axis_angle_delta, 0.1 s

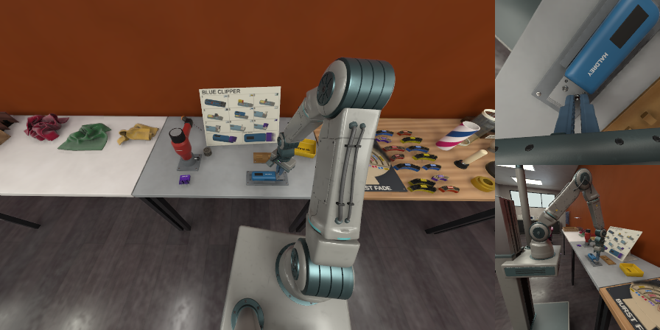R 478 77 41, 0 0 -100, 61 79 0, 7. Base. Camera -4 162 730, 58 10 -81, 16 -99 0

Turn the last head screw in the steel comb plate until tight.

position: -0.1 -0.1 0.0; rotation: 0.00 0.00 -1.00 14.5; gripper: 0.0
base: 0.0 0.0 0.0
